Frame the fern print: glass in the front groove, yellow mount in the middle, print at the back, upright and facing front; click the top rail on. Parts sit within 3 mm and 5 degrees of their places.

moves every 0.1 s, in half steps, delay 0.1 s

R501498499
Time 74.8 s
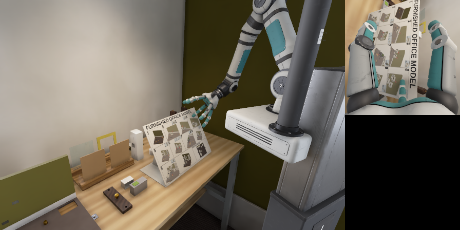C519 R531576479422558476471502596158t500410647i585472647m553573647r447573647l415472647e597448455

Ri502499499l498499499
R504498499i510497495l490497495
R504498499i519494489l481494489
Ri518494489l482494489
Ri516495489l484495489
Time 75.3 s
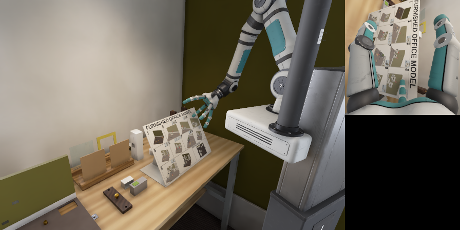C519 R531576479422558476471502596158t500410647i598468640m553573647r447573647l402468640e597448455

Ri512496491l488496491
hold
hold
R501496496
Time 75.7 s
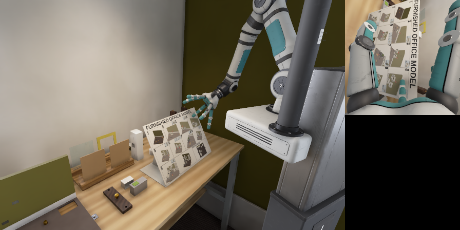C519 R531576479422558476471502596158t500410647i612463630m553573647r447573647l388463630e597448455

R493484487504498499500t500504500m498497500r502497500
R482468473509498494500t500507500m496494500r504494500
R468452456514496492500t500510500m494492500r506492500
R456440443517494489500t500510500m494492500r506492500
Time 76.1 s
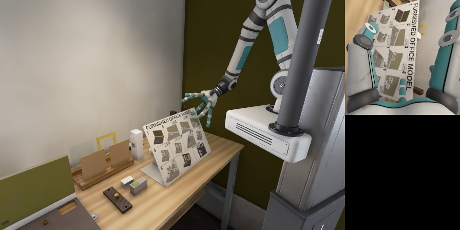C519 R528572476424561477470499596152t500416647i613463629m549568647r450568647l387463629e597445449

R442438440520492486500t500509500m494492500r506492500
R430446445521492485500t500507500m494492500r506492500
R417458455521492485500t500505500m494491500r506491500
R410468465521492485500t500505500m494491500r506491500
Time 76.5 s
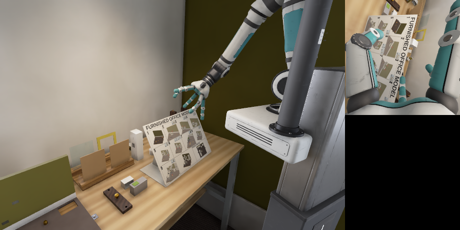C519 R514560463432572484464487593128t500427647i613463629m542558647r458558647l387463629e602438427

R404480470520492486500t500506500m494491500r506491500
R403486474521492488500t500507500m493491500r507491500
R404488479521492488500t500508500m493491500r507491500
R407488479519494488500t500508500m493491500r507491500
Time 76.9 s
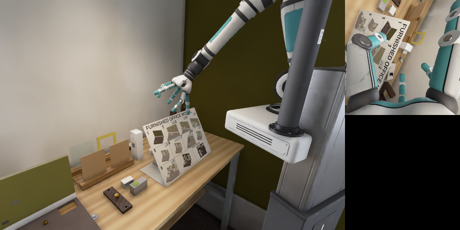C519 R493557457442581493457477587105t500435647i613463629m534547647r466547647l387463629e597438424

R413492479519494488500t500508500m493491500r507491500
R414492480519494488500t500508500m493491500r507491500
R413498479519494488500t500509500m493490500r507490500
R407506479519494488500t500510500m493490500r507490500
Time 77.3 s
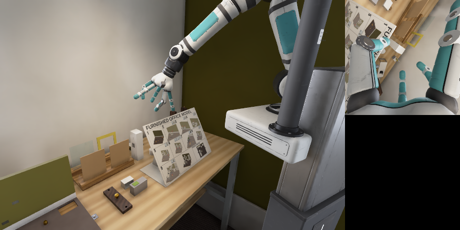C519 R470555452452587503449469580077t500446647i613463629m525535647r475535647l387463629e581443425

R404518479519492488500t500510500m493490500r507490500
R407530481519492488500t500511500m493491500r507491500
R413544484520494489500t500511499m493491499r507491499
R418554487519494490500t500511499m493490499r507490499
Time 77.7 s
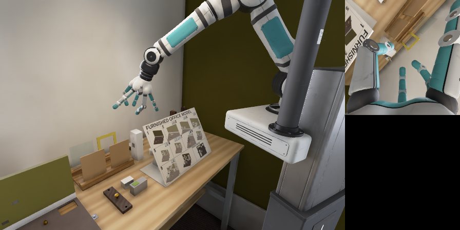C519 R449562448460591513441464572049t500460647i613463629m517524647r483524647l387463629e561454424

R424562487514494492500t500511500m497495500r503495500
R428568489514496492500t500511500m497496500r503496500
R431572492514496492500t500511500m498497500r502497500
R434572492513496493500t500508500m499499500r501499500
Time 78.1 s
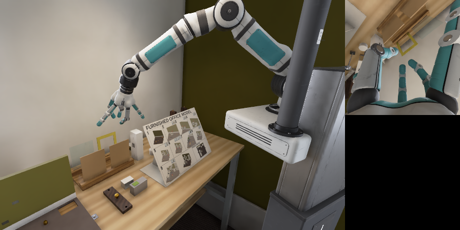C519 R434575447466592521436461566032t500472647i613463629m513518647r487518647l387463629e547467423

R446562493511496495500t500508496i499501501m494492496r506492496l501501501
R461544494509496497500t500501500i500501500m499499500r501499500l500500499
R479524495504498499500t500502501i500500499l500500499
R494508497t500506498i499500501m497496498r503496498l501500501
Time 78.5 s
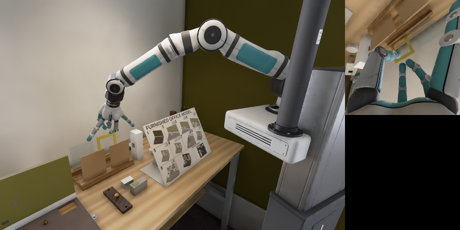C519 R423588445470591527433459562020t500479645i612464630m510514646r490514646l388464630e534484421

Rt500499501i501499499m501501501r499501501l499500500
Rt500500501m501500500r499500500
Rt500498502m502503501r498503501
hold
hold
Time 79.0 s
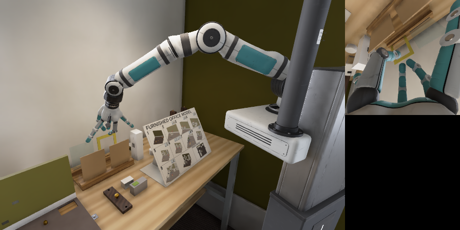C519 R422589445470591527433459562021t500481647i613463629m511515646r489515646l387464629e533487421

R506494500
hold
hold
hold
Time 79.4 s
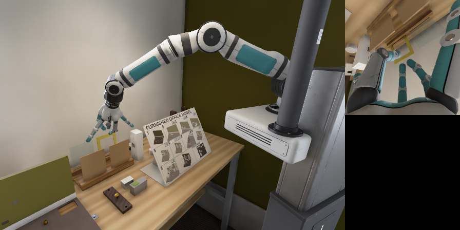C519 R423588445470591527433459562022t500481647i613463629m511515646r489515646l387464629e534486421

B500501500
B503509500
B507523500
B511537500
B514547500
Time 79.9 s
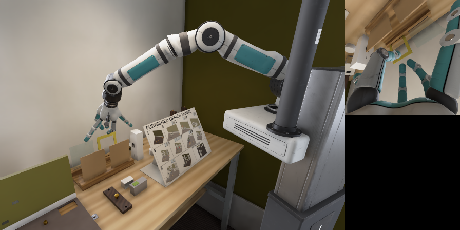C519 R417587445469591527433459562022t500481647i613463629m511515646r489515646l387464629e524487420

B516551500
B515547500
B511536499
B506521499
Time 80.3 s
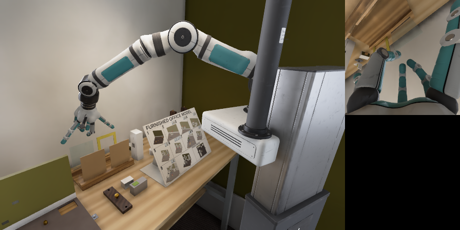C519 R393589441470591527433460562022t500481647i613463629m511515646r489515646l387464629e504486417

hold
hold
hold
hold
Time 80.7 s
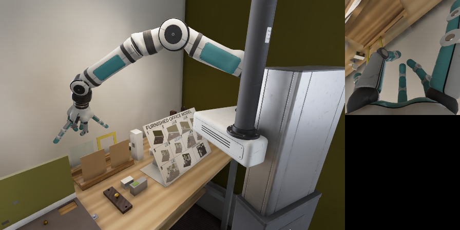C519 R392588441469591527433459562022t500481647i613463629m511515646r489515646l387464629e503485417

hold
hold
hold
hold
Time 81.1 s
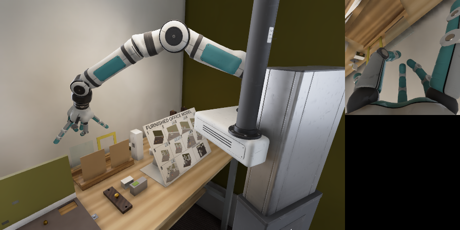C519 R391589441470591527433459562022t500481647i613463629m511515646r489515646l387464629e502486417

hold
hold
R501516499
R500534497
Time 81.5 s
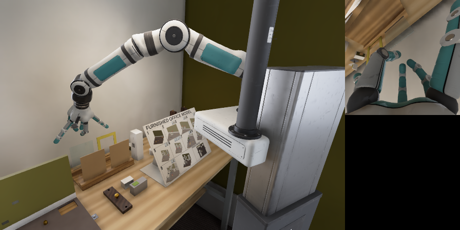C519 R391588441470591527433459562022t500481647i613463629m511515646r489515646l387464629e502486417

R499548499
R499554499
R499554499
R500546497
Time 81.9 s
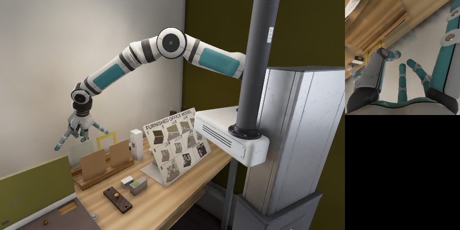C519 R390600441470591527433459562022t500481647i613463629m511515646r489515646l387464629e498495417

R503538497
R504528499501498499500
R503514500
hold
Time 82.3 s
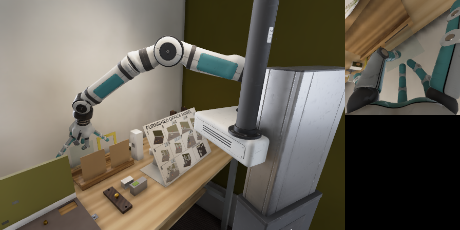C519 R390608441470591527432460561022t500481647i613463629m511515646r489515646l387464629e497499417

hold
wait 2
Rt500502500m500499500r500499500
Rt500505500m498497500r502497500
Rt500505500
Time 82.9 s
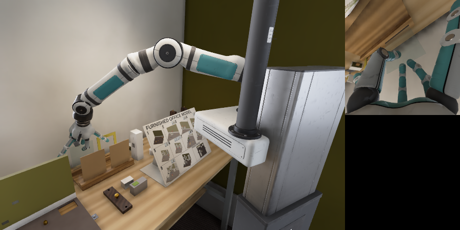C519 R390608441470591527432460561022t500481647i613463629m511515646r489515646l387464629e497499417

Rt500505500m497496500r503497500
Rt500505500m497496500r503496500
Rt500505500m497496500
Rt500505500m497496500r503496500
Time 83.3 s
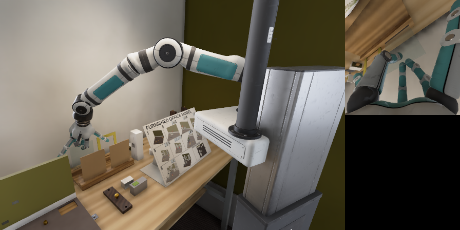C519 R390608441470591527432460561011t500487647i613463629m508511647r492512647l387464629e497499417

Rt500505500m497496500r503496500
Rt500502500m496495500r503496500
Rt500502499m498498499r501498499
Rt500508495i497501502m495494495r505494495l501500501
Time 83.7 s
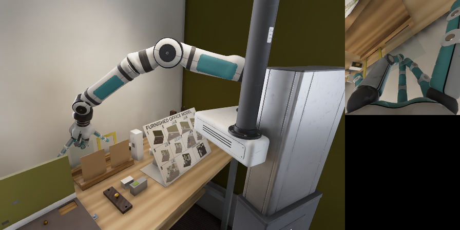C519 R390608441470591527432460561004t500491648i613463629m507509649r493509648l387464629e497499417

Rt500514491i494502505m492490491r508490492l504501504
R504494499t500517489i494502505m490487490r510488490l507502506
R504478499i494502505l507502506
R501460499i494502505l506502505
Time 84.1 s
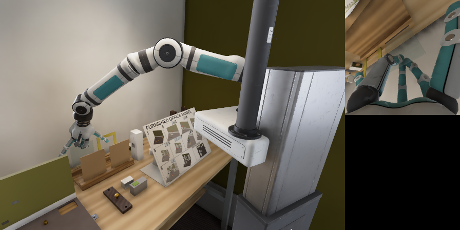C519 R390608441470592527432460561001t500493646i607465633m506508647r494508647l392465634e497498417

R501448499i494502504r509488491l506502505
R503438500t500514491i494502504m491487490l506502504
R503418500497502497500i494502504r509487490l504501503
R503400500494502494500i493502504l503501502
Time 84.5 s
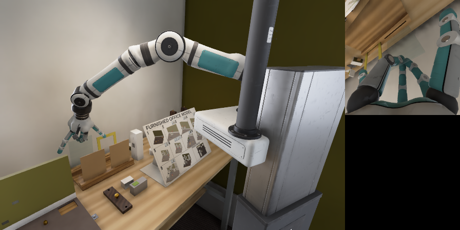C519 R390596441471592527432460561001t500494646i600467639m506508647r494508647l400467639e500491417

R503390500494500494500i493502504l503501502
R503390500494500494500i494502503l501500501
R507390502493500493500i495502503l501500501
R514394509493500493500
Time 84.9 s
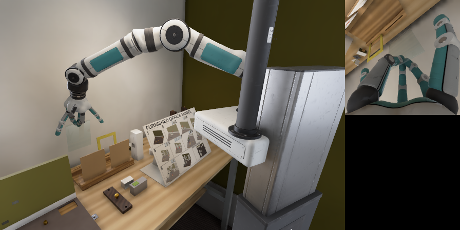C519 R390576441474594524431465563001t500494646i593469643m506508647r494508646l402468641e503485417

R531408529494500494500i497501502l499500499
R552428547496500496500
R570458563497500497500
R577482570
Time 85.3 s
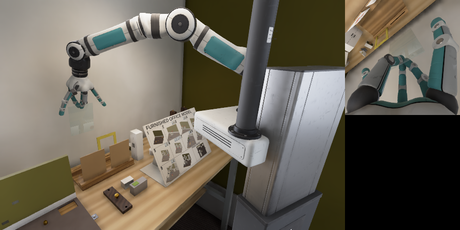C519 R396557447478596519429471564001t500494646i590471645m506508647r494508646l403469642e509475421

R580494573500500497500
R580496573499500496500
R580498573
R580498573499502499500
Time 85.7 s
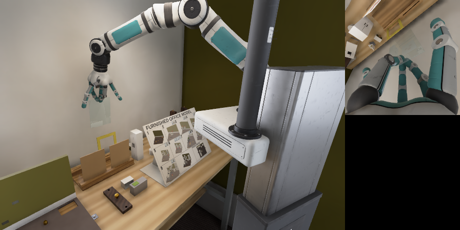C519 R415555465480596518428473565001t500494646i589471645m506508647r494508646l405469643e522462428

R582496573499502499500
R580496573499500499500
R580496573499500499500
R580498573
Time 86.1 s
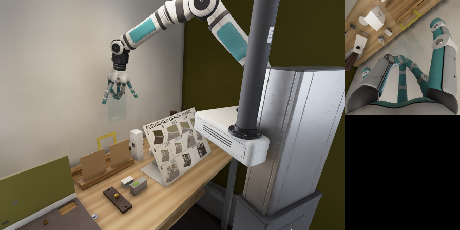C519 R430555480481597517429474565001t500494646i589471645m506508647r494508646l405469643e530457432

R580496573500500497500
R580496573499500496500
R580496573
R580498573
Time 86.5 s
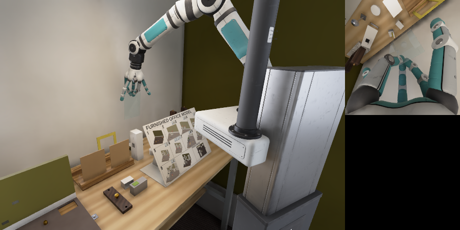C519 R446555496482597516428476565001t500494646i589471645m506508647r494508646l405469643e538453437

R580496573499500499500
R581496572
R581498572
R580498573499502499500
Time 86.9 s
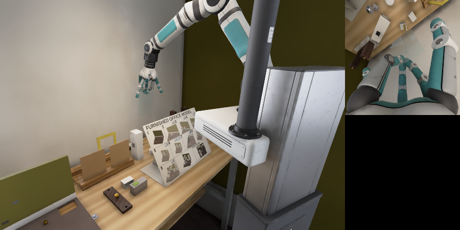C519 R463555512483597515428478566001t500494646i589471645m506508647r494508646l405469643e544451442

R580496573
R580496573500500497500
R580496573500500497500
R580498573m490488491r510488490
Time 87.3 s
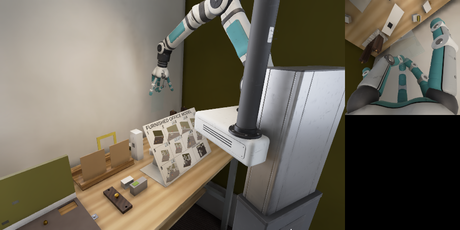C519 R480555529484598514428479566001t500494646i589471645m506508647r494508646l405469643e550452448

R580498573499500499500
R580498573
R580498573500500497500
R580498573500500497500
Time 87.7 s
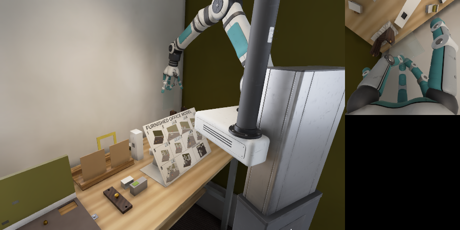C519 R499555547485598512428481566001t500494646i589471645m506508647r494508646l405469643e556455458

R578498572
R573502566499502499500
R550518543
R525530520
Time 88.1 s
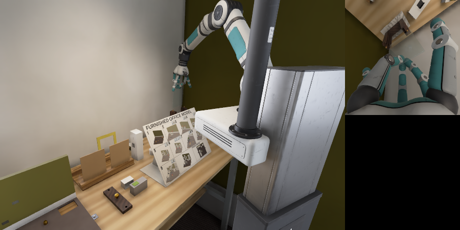C519 R515556562487598511428482567001t500494646i589471645m506508647r494508646l405469643e559460466

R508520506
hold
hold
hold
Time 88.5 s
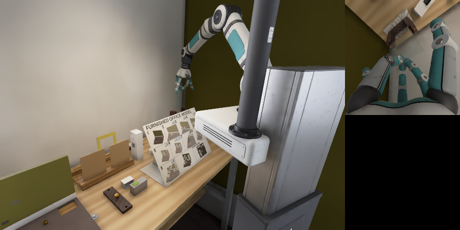C519 R517560564487598511428483567001t500494646i589471645m506508647r494508646l405469643e559462468

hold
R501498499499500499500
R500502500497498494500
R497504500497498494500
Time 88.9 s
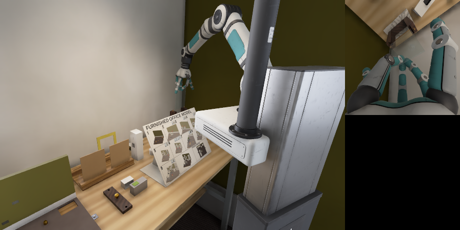C519 R517560564487599511428483567001t500494646i589471645m506508647r494508646l405469643e559462468

R499508499
R501508499499500499500
R504508499
R503506500t501513492r511487490
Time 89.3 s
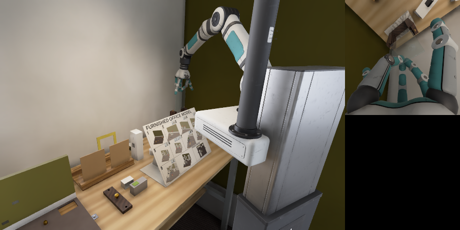C519 R516562564490599509427487567001t500494646i589471645m506508647r494508646l405469643e558464469

R503508497
R503508497
R501508499
R503504500
